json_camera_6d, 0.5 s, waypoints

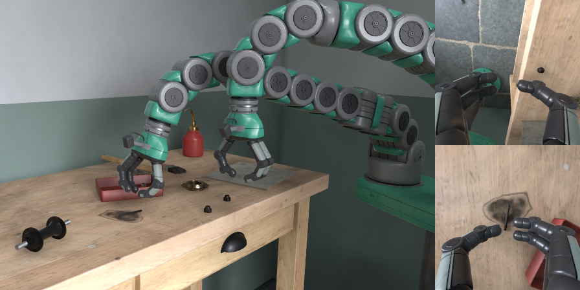R -190 115 991, -32 95 2, -78 -28 56, 17, tips 0 -18 130, 12 16 131, -12 16 130. L 51 74 933, -2 98 20, -80 -13 58, 29, tips 0 24 129, 12 -23 131, -12 -23 131. Camera 357, 2 -98 -20
{"right": {"position": [-0.190, 0.115, 0.991], "rotation": [-0.539, -0.164, -0.826, -0.779, -0.276, 0.563], "gripper": 0.017, "thumb": [0.000, -0.018, 0.130], "index": [0.012, 0.016, 0.131], "middle": [-0.012, 0.016, 0.130]}, "left": {"position": [0.051, 0.074, 0.933], "rotation": [-0.593, 0.146, -0.792, -0.805, -0.134, 0.578], "gripper": 0.029, "thumb": [0.000, 0.024, 0.129], "index": [0.012, -0.023, 0.131], "middle": [-0.012, -0.023, 0.131]}}

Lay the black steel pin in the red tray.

{"right": {"position": [-0.200, 0.157, 0.994], "rotation": [-0.539, -0.164, -0.826, -0.779, -0.276, 0.563], "gripper": 0.017, "thumb": [0.000, -0.018, 0.129], "index": [0.012, 0.016, 0.130], "middle": [-0.012, 0.016, 0.130]}, "left": {"position": [0.051, 0.074, 0.934], "rotation": [-0.594, 0.146, -0.791, -0.804, -0.134, 0.579], "gripper": 0.029, "thumb": [0.000, 0.024, 0.129], "index": [0.012, -0.023, 0.131], "middle": [-0.012, -0.023, 0.131]}}
